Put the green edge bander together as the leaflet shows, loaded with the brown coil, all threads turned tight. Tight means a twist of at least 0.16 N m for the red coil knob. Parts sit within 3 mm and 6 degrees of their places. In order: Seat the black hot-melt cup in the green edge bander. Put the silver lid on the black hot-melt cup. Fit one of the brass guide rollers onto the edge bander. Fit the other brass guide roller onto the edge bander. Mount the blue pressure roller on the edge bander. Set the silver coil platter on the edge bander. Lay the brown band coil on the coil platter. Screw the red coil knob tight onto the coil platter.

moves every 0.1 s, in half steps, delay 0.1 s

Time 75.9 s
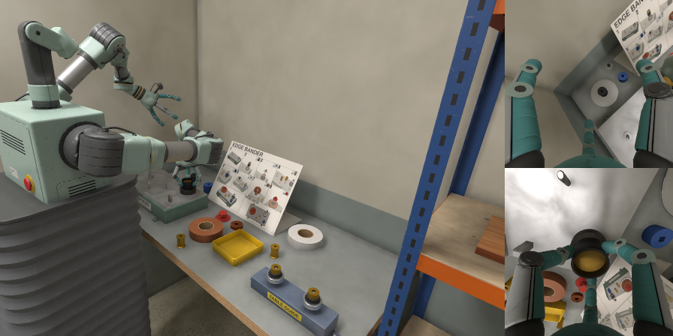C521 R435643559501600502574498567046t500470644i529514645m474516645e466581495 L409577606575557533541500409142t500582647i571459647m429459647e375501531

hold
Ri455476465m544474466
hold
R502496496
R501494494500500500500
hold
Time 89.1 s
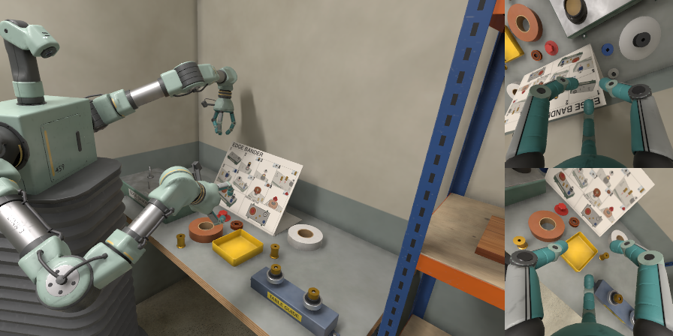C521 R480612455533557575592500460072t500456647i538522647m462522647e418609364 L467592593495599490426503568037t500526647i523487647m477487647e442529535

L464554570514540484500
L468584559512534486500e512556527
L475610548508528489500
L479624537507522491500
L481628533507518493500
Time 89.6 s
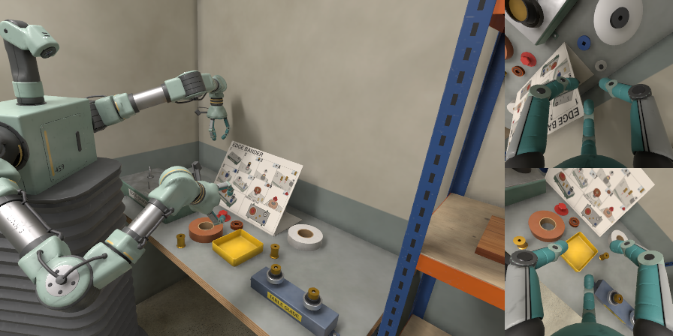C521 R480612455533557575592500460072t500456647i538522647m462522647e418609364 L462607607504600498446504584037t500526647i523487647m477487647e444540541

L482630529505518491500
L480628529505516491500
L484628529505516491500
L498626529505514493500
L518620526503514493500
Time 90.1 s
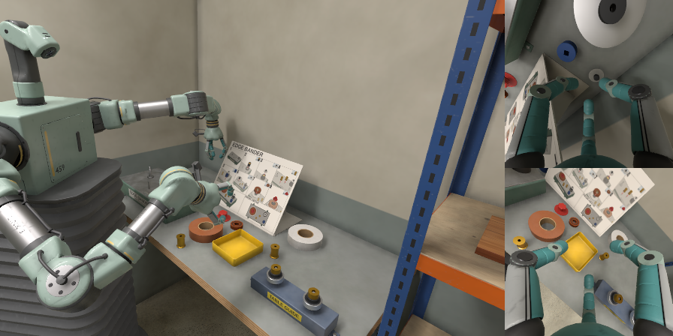C521 R480612455533557575592500460072t500456647i538522647m462522647e418609364 L459634614510600501457503590037t500526647i523487647m477487647e445559547

L546604522
L567586514
L574566509
L566552506
L547538503502500498500
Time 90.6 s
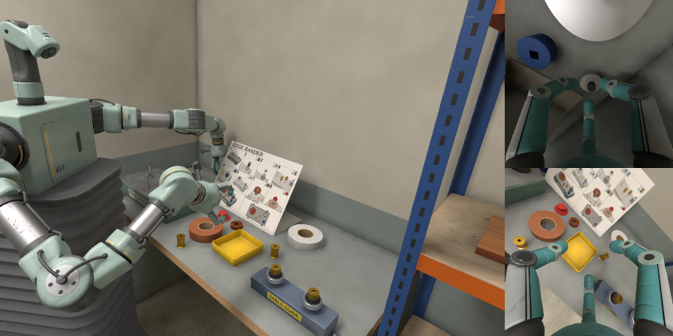C521 R480612455533557575592500460072t500456647i538522647m462522647e418609364 L470654618511599501462504592037t500526647i523487647m477487647e441575555

L528528500
L512516498
hold
hold
hold
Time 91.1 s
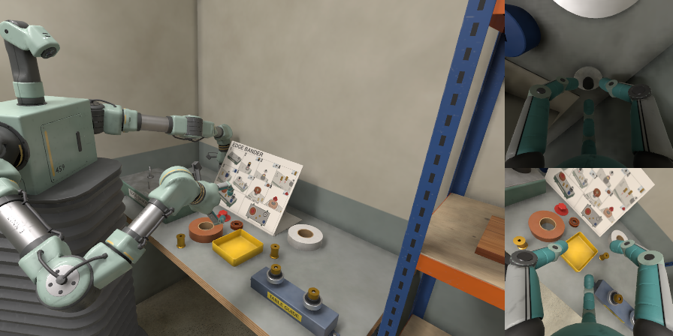C521 R480612455533557575592500460072t500456647i538522647m462522647e418609364 L475660619512599501461503592037t500526647i523487647m477487647e439579557

hold
hold
hold
L497494494
hold
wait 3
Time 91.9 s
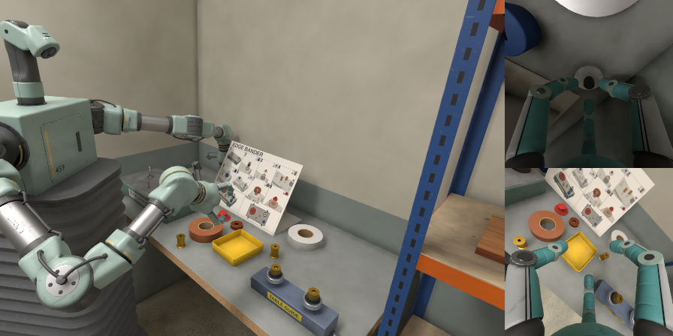C521 R480612455533557575592500460072t500456647i538522647m462522647e418609364 L475660618512599501462503592037t500526647i523487647m477487647e439579557

L498502498
L498508498
L498516498
L498522498
L498522498
L498518498
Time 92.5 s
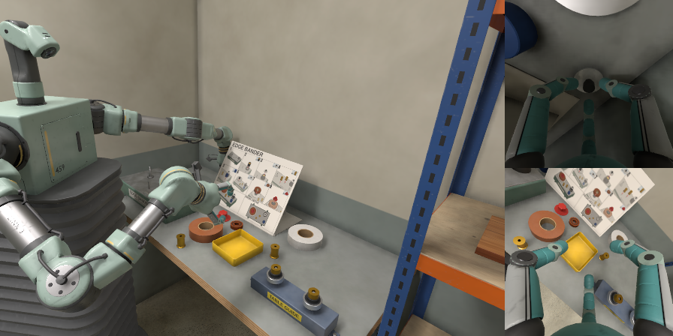C521 R480612455533557575592500460072t500456647i538522647m462522647e418609364 L475663618512599501462503592037t500526647i523487647m477487647e438582558

hold
hold
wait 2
Lt500491500i493504500m507504500
Lt500488500i490506500m510506500
Lt500487500i490506500m510506500
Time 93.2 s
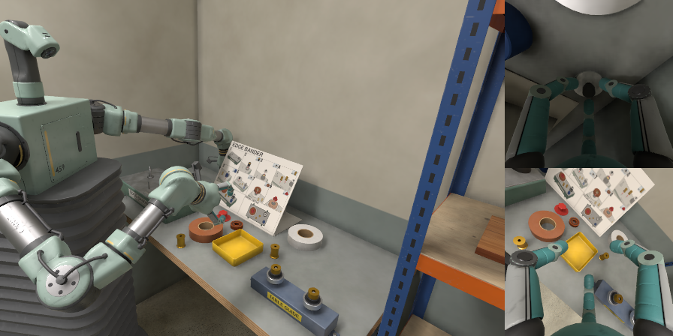C521 R480612455533557575592500460072t500456647i538522647m462522647e418609364 L476665618512599501462503592030t500522647i520488647m480488647e437583558

Lt500498499i497502499m503502499
Lt500493496i491506495m509505495
Lt500486492i482511489m517510489
Lt500481490i477513485m522513486
Lm521512486
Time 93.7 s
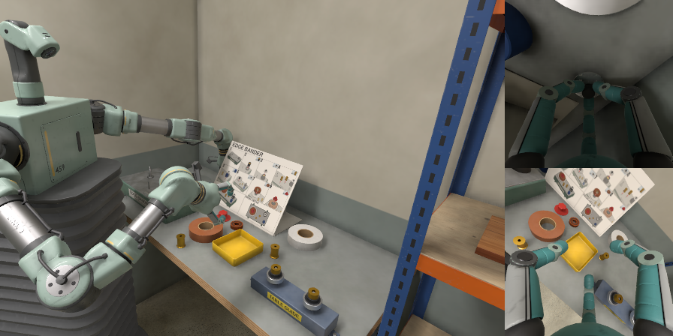C521 R480612455533557575592500460072t500456647i538522647m462522647e418609364 L476665619512599501462503592014t500515646i514492646m487493645e437583558

L495488497
L495478497t500484491i479512486m520511487
L491460495e513470490
L479444495e519456481
L458430492e526438472
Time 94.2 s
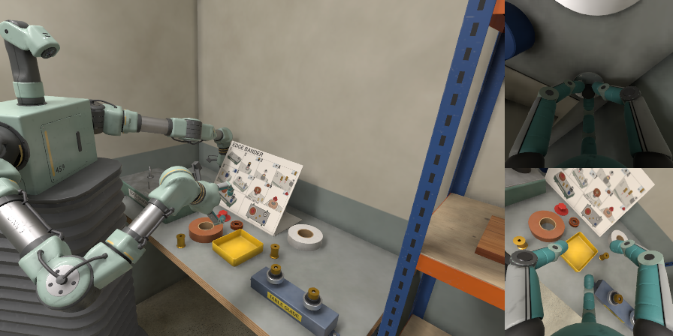C521 R480612455533557575592500460072t500456647i538522647m462522647e418609364 L475662619512599501461503592014t500514646i513492646m487492645e439579557

L436422489500500502500
L416414482
L409408471500498502500t500481489i476514483m522513484
L414404454500496500500t500479487i474516480m525515481
L430400436500492500500t500477486i471517477m528517479
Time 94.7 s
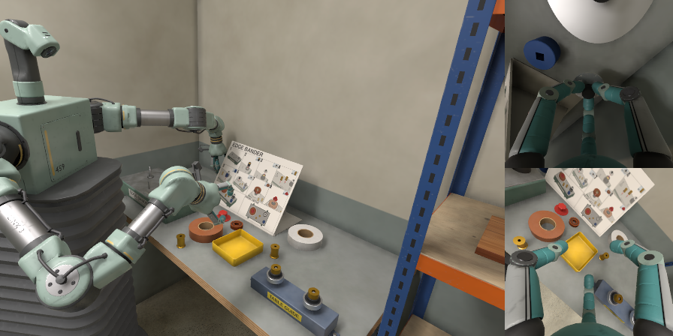C521 R480612455533557575592500460072t500456647i538522647m462522647e418608364 L461646616512599502461503592013t500514645i513492646m487492645e445563547

L445404415500490500500
L453410400500488502500
L453430388498486502500m527516479e517434394
L449452378498484502500
L447472372498482500500
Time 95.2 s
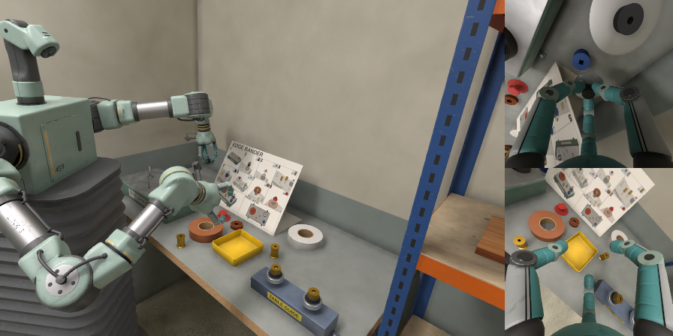C521 R480612455533557575592500460072t500456647i538522647m462522647e418609364 L450628597512599503454503589013t500514645i513492645m487493645e450548527

L444486369500482500500
L447494372500484500500
L448500378500484500500
L454506392498486500500t500479487i474516480m525515482
L460514409498488502500t500484491i480513486m519512488
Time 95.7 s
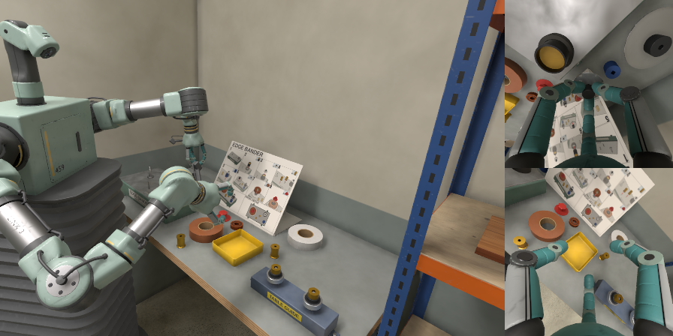C521 R480612455533557575592500460072t500456647i538522647m462522647e418609364 L440626572512599505444503582013t500514645i513492645m487493645e450545504

L470520432498492502500
L479522453498494502500
L486518472
L492510485
hold
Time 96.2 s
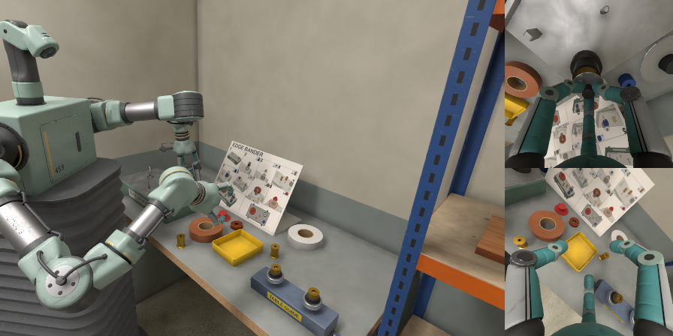C521 R480612455533557575592500460072t500456647i538522647m462522647e418609364 L435631560511599505439503579013t500514645i513492646m487493645e449547495

hold
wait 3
L498498502
L498500502
hold
hold
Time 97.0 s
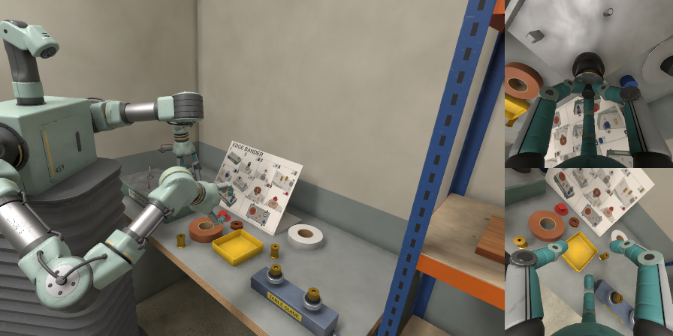C521 R480612455533557575592500460072t500456647i538522647m462522647e418609364 L435631559511599504439503579013t500514645i513492646m487493645e449547495

hold
hold
L498498502498500502500
L499500504495500507500
L501504504e501500508
L498508502e502504502
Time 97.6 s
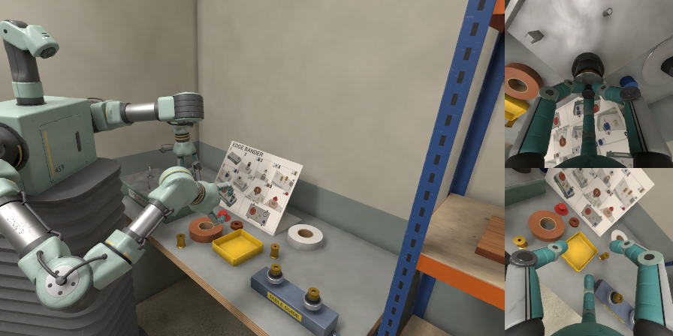C521 R480612455533557575592500460072t500456647i538522647m462522647e418609364 L435632560508600502439503579013t500514645i513492646m487493645e449548496

L498512500e502506500
L496512501
L498512500
L498512500
hold
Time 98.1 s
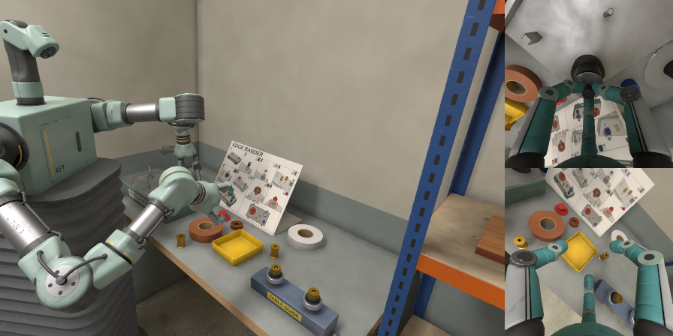C521 R480612455533557575592500460072t500456647i538522647m462522647e418609364 L435635560507600502439503579013t500514645i513492646m487493645e450549497

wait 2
Lt500488494i484510490m515509491
Lt500496498i494504497m505503497
Lt500501500i501500500m499500500
Lt500502500i502499500m498499500
Lt500503500i503499500m498499500
Lt500504500i503498500m497498500
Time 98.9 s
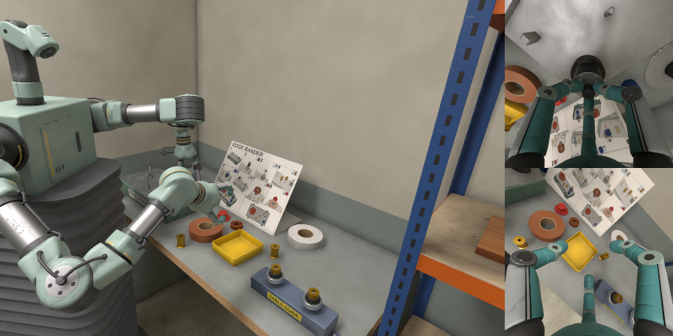C521 R480612455533557575592500460072t500456647i538522647m462522647e418609364 L435635560507600502439503579019t500517646i516491646m485491646e450550497

Lt500509500i507496500m493496500
Lm493496501
Lt500506501
Li502498501
hold
L498490498i501499501
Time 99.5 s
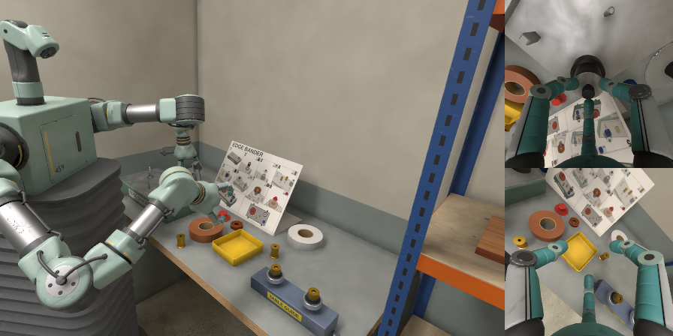C521 R480612455533557575592500460072t500456647i538522647m462522647e418609364 L435635560507600502439503579036t500527647i522487646m478487647e450550497

L498478498
L496462503500498500500
L497450509502496500500
L495442519502492498500
L492438529503488495500
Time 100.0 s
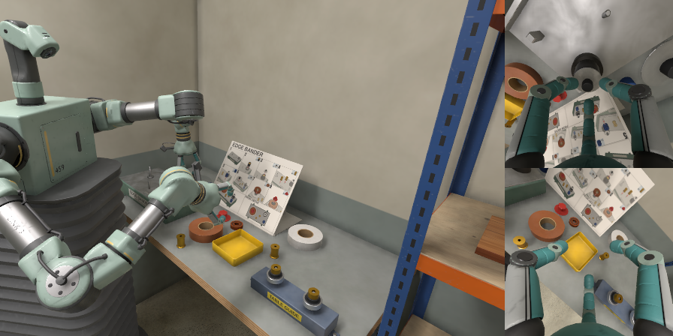C521 R480612455533557575592500460072t500456647i538522647m462522647e418609364 L435628561508600503438503578037t500527647i523487647m477487647e449545497

L487442536503486495500
L486452539503486495500
L486464530504488497500
L489474524502490498500
L492484511
